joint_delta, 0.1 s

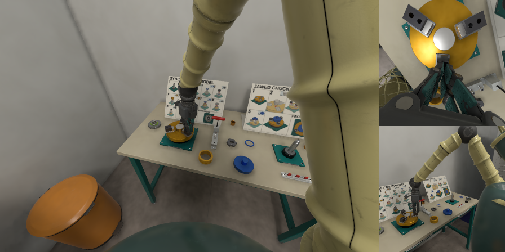R joints 153 -15 18 108 6 -41 163, 659 27 119, 1 0 -100, 57 -82 0, 6. Torso joints 548. Base. Camera 135 3 567, 77 3 -64, 3 -100 0

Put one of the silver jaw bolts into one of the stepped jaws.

R499501500500498500496515 B500500500
